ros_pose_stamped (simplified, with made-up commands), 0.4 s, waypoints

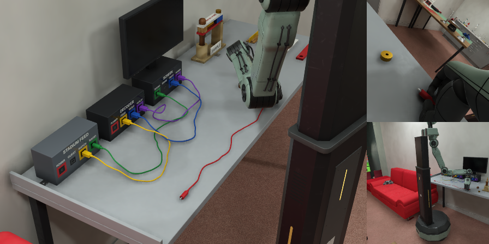R 368 -384 -4, 0 0 -100, -82 -57 0, 1, tips 22 40 127, 25 68 129, 8 52 87, -13 49 77. Base. Camera -642 1056 1073, 60 -58 -56, -70 -72 0
pose: {position: {x: 0.3677, y: -0.3840, z: -0.0036}, orientation: {x: 0.886, y: -0.463, z: 0.000, w: 0.003}}
gripper: {position: 0.0008}
thumb: {thumb_x: 0.0219, thumb_y: 0.0404, thumb_z: 0.1273}
index: {index_x: 0.0247, index_y: 0.0682, index_z: 0.1291}
middle: {middle_x: 0.0082, middle_y: 0.0523, middle_z: 0.0869}
ring: {ring_x: -0.0133, ring_y: 0.0489, ring_z: 0.0768}
base: {forward: 0.0000, left: 0.0000, turn_left: 0.000}

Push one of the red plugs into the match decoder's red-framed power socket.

pose: {position: {x: 0.3675, y: -0.3840, z: -0.0035}, orientation: {x: 0.886, y: -0.463, z: 0.000, w: 0.002}}
gripper: {position: 0.0000}
thumb: {thumb_x: 0.0239, thumb_y: 0.0534, thumb_z: 0.1213}
index: {index_x: 0.0267, index_y: 0.0562, index_z: 0.1231}
middle: {middle_x: 0.0082, middle_y: 0.0524, middle_z: 0.0806}
ring: {ring_x: -0.0133, ring_y: 0.0485, ring_z: 0.0728}
base: {forward: 0.0002, left: 0.0000, turn_left: 0.001}
